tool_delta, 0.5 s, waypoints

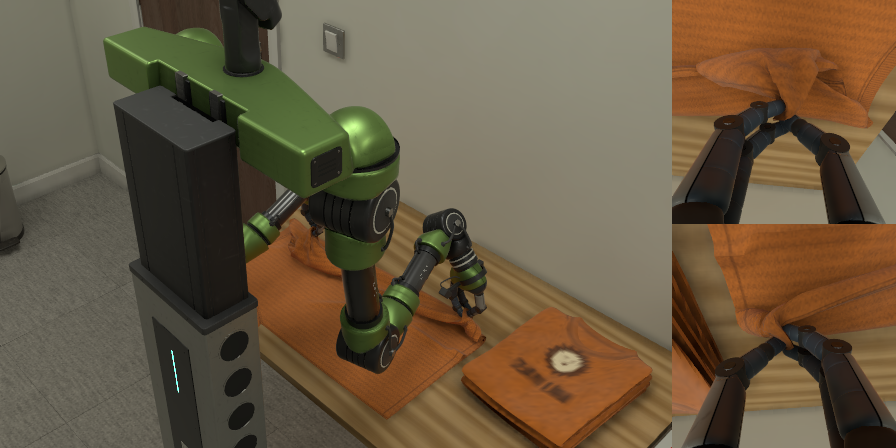R 307 1267 1439, 9 99 10, -69 -2 73, 0, tips 0 -5 146, 12 6 147, -12 5 147. L -52 1232 1726, 10 99 4, -68 4 73, 0, tips 0 3 146, 12 -7 147, -12 1 146. Base. Camera 2109, 0 58 82, 100 0 0

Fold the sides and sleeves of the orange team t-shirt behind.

R497500498500500500501t500528482i500475487m500476487 L493500494500500500500t500471481i500525487m500520488 B500500500
